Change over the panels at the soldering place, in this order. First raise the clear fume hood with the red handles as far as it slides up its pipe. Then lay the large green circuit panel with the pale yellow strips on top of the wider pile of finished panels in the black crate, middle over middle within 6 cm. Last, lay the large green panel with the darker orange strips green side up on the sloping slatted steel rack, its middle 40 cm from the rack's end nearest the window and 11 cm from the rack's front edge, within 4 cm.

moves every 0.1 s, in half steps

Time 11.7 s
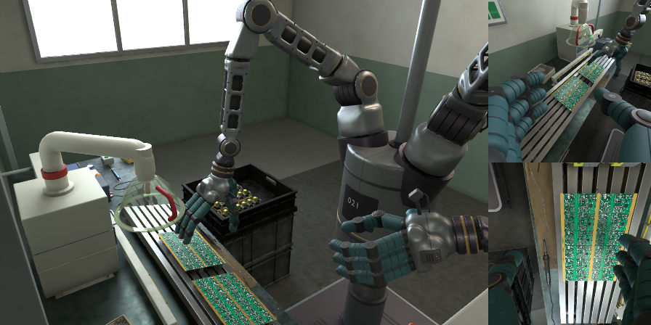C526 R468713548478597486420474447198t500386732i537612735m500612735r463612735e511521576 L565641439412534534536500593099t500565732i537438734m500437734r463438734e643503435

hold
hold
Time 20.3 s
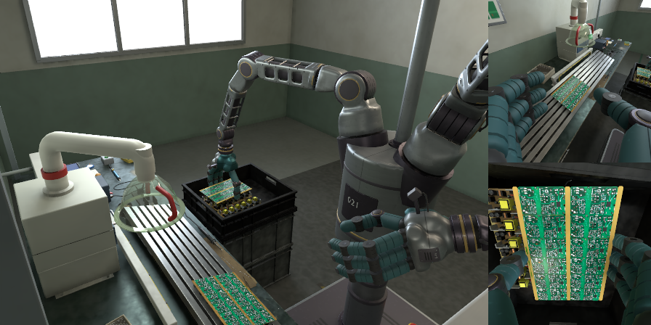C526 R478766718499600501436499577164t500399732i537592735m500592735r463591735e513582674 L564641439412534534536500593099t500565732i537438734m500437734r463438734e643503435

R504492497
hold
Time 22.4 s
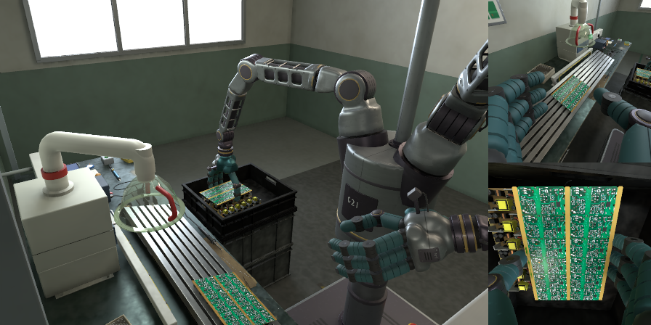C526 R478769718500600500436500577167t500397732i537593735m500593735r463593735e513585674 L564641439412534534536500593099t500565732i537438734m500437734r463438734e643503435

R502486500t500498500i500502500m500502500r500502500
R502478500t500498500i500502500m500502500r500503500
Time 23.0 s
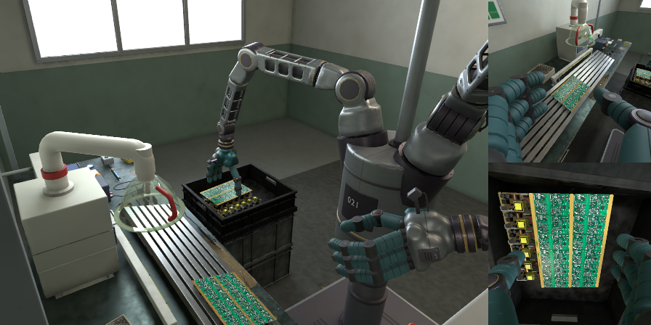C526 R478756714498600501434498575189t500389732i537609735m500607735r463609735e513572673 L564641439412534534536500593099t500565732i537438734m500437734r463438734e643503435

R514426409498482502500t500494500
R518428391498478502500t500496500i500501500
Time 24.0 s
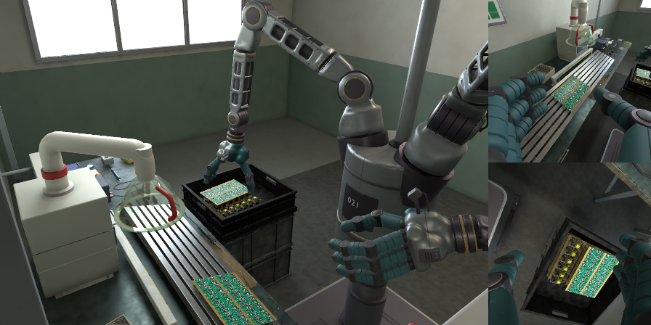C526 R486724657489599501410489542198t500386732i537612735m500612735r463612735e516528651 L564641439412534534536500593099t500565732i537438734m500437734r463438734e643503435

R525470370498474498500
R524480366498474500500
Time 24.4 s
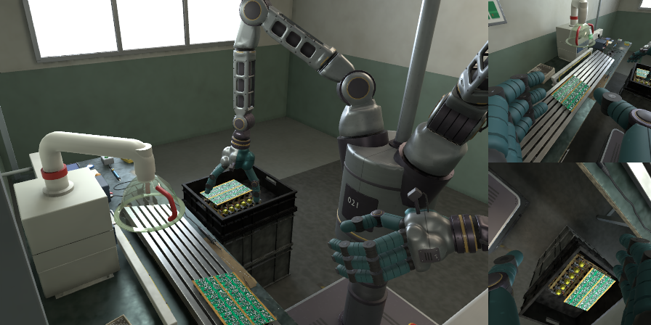C526 R491719627486599499404487523198t500386732i537612735m500612735r463612735e514522637 L564641439412534534536500593099t500565732i537438734m500437734r463438734e643503435

R526488363498476502500
R524486366500474502500
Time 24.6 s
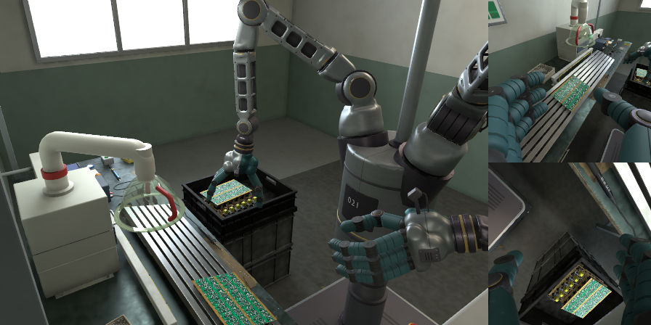C526 R493718612485599498402485515198t500386732i537612735m500612735r463612735e511521628 L564641439412534534536500593099t500565732i537438734m500437734r463438734e643503435

R526486365500474502500
R527488367500476502500
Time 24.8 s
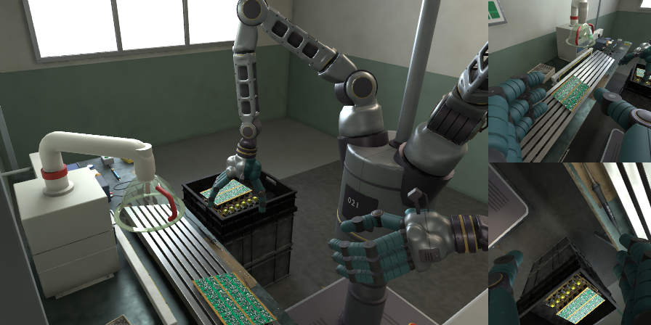C526 R496717598484599497401484505198t500386732i537612735m500612735r463612735e510520617 L564641439412534534536500593099t500565732i537438734m500437734r463438734e643503435

R527488367498476502500e493498402
R524486366499474504500e499498401
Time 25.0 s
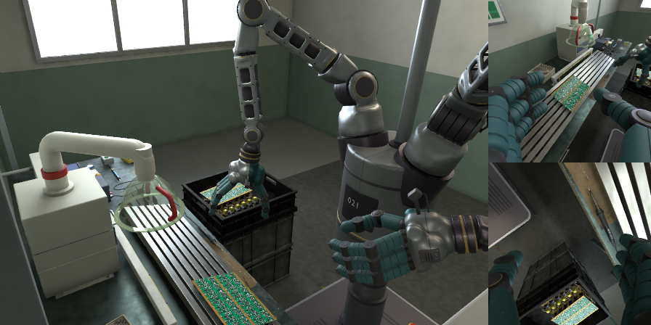C526 R498716585483598496402483497198t500386732i537612735m500612735r463612735e509520606 L564641439412534534536500593099t500565732i537438734m500437734r463438734e643503435

R527486367499474504500
R527486367501474504500
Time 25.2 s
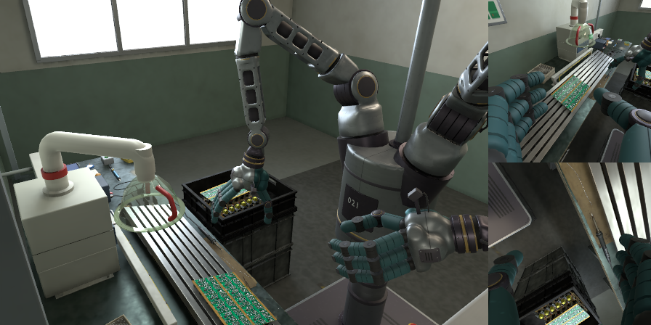C526 R500714571482598494403481488198t500386732i537612735m500612735r463612735e510519595 L565641439412534534536500593099t500565732i537438734m500437734r463438734e643503436

R525488368501474504500
R523488368499474504500
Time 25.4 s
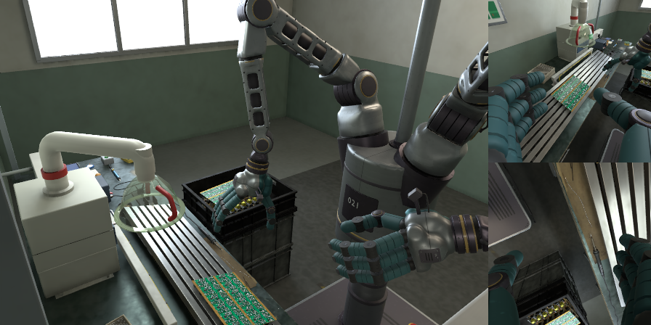C526 R502713556481598493404480479198t500386732i537612735m500612735r463612735e512518581 L565641439412534534536500593099t500565732i537438734m500437734r463438734e643503436

R525486368499476504500
R525486370499476504500
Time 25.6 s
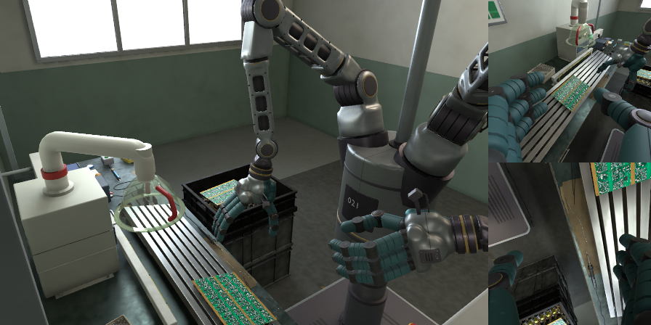C526 R505712542480598491407479471198t500386732i537612735m500612735r463612735e516517570 L565641439412534534536500593099t500565732i537438734m500437734r463438734e643503435

R521490372499478504500
R516494377499480504500
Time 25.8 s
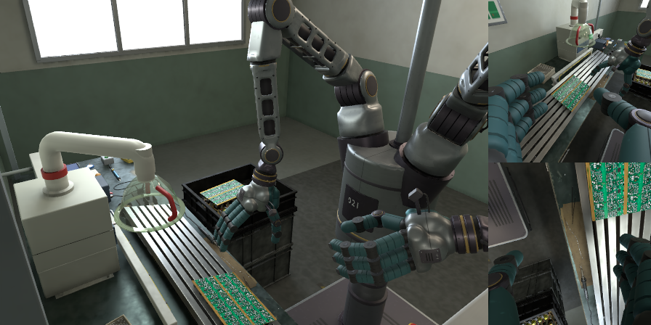C526 R507712529480597490410477463198t500386732i537612735m500612735r463612735e521517558 L565641439412534534536500593099t500565732i537438734m500437734r463438734e643503436

R512498381499482504500
R509500386499484504500
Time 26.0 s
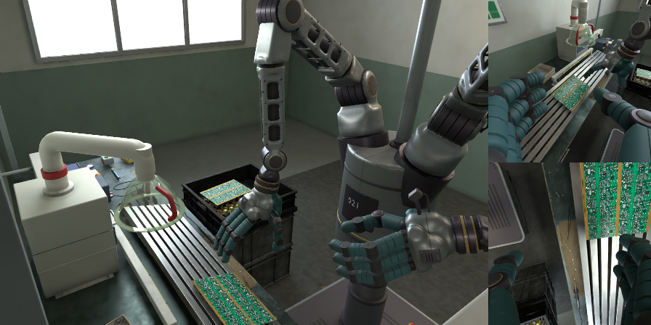C526 R508712517480597489412477458198t500386732i537612735m500612735r463612735e527517547 L565641439412534534536500593099t500565732i537438734m500437734r463438734e643503436

R507502388499486504500
R505502388499488504500
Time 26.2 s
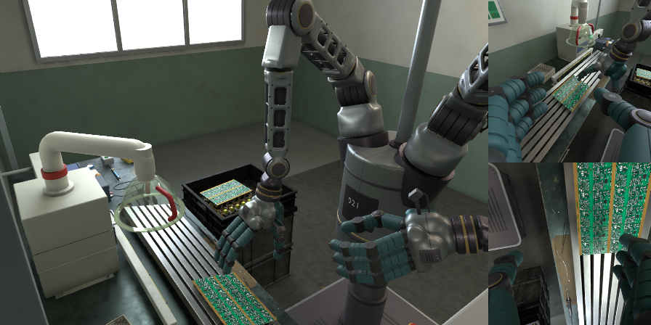C526 R508713505479597488415476454198t500386732i537612735m500612735r463612735e534518537 L565641439412534534536500593099t500565732i537438734m500437734r463438734e643503436

R504502397499488504500
R504500407499488504500
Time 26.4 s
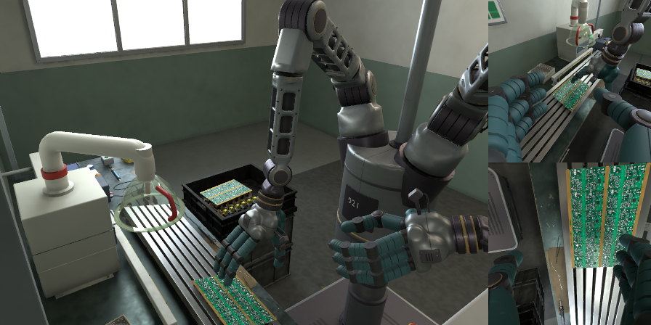C526 R508713494479597487417476450198t500386732i537612735m500612735r463612735e542520527 L565641439412534534536500593099t500565732i537438734m500437734r463438734e643503436

R504500427498490502500
R503498449498494502500
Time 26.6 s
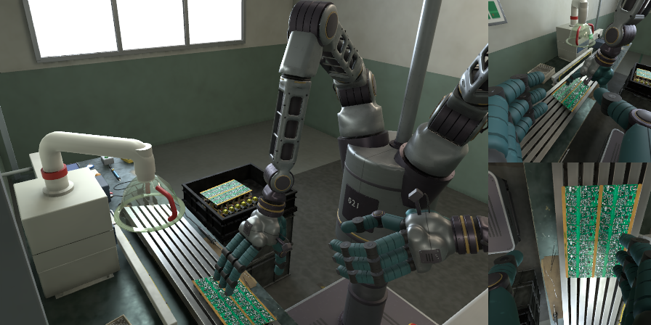C526 R509714486480597487418476448198t500386732i537612735m500612735r463612735e548521521 L565641439412534534536500593099t500565732i537438734m500437734r463438734e643503436

R500498474
R501496490
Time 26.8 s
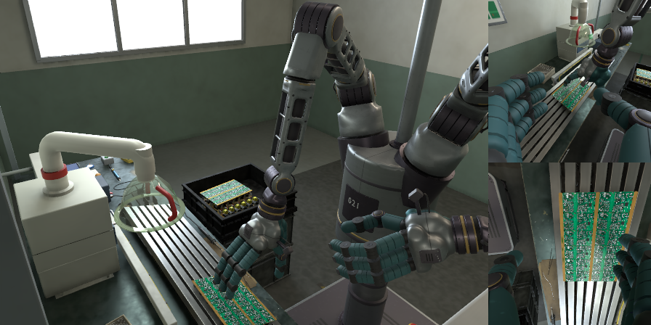C526 R509714483479597487419475447198t500386732i537612735m500612735r463612735e551522518 L565641439412534534536500593099t500565732i537438734m500437734r463438734e643503436

hold
hold
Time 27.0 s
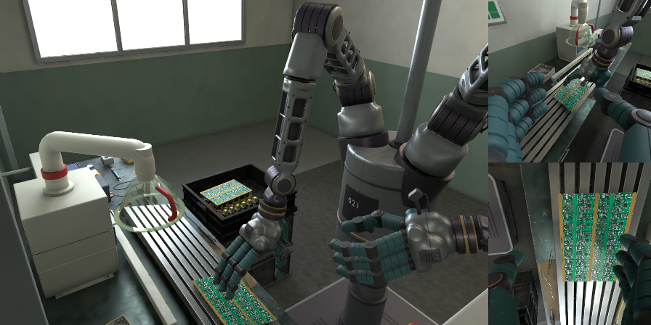C526 R509714483479597487419475447198t500386732i537612735m500612735r463612735e551522518 L565641439412534534536500593099t500565732i537438734m500437734r463438734e643503436

hold
R500498502
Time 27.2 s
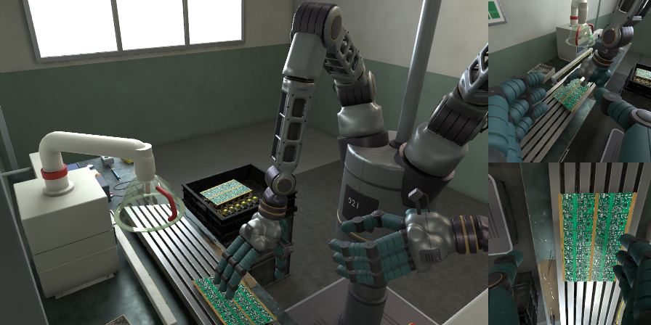C526 R509714483479597486419475447198t500386732i537612735m500612735r463612735e550522519 L565641439412534534536500593099t500565732i537438734m500437734r463438734e643503436

hold
hold
R499496504
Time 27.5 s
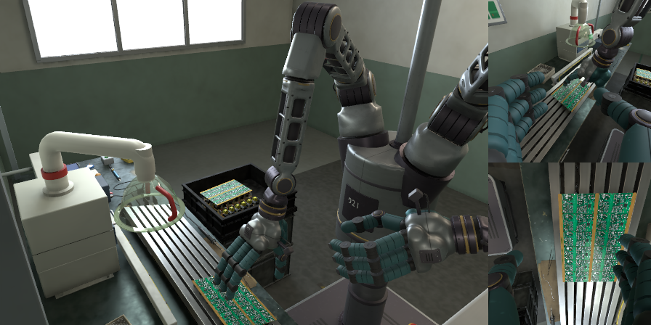C526 R509714483479597486419474447198t500386732i537612735m500612735r463612735e550522519 L565641439412534534536500593099t500565732i537438734m500437734r463438734e643503436

R497498506
hold
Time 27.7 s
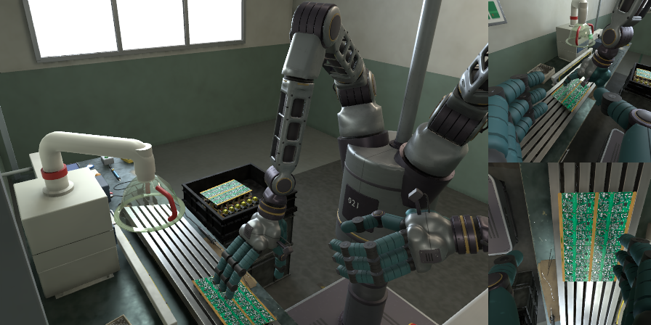C526 R508714484479597486419474447198t500386732i537612735m500612735r463612735e549522519 L565641439412534534536500593099t500565732i537438734m500437734r463438734e643503436

hold
hold
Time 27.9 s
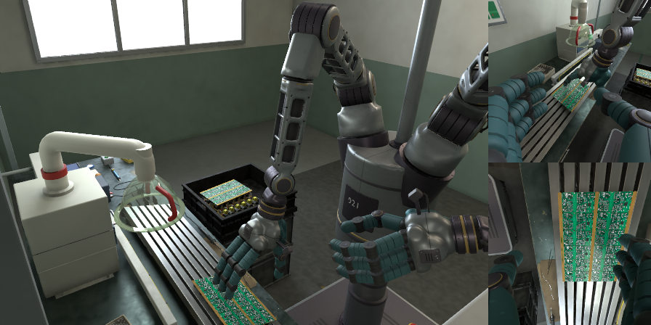C526 R508714484479597486419474447198t500386732i537612735m500612735r463612735e549523519 L565641439412534534536500593099t500565732i537438734m500437734r463438734e643503436

R489502495
R476506487500498500500
